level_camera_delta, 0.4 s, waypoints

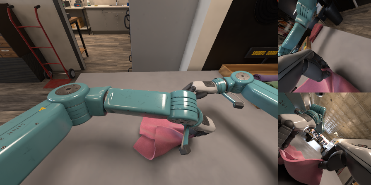R 185 349 325, -61 79 1, -79 -61 2, 0, tips 17 39 126, 22 51 126, 7 48 125. L 205 398 200, -1 98 21, -100 1 -8, 2, tips 15 -38 124, 22 -54 125, 4 -55 124. Base. Head 0 43. Camera 1285, 0 68 73, 100 0 0

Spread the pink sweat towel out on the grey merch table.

R500500500500500500501t501536481i497476487m497489493 L500500500500500500521t500509500i499488499m500490501 B500500500
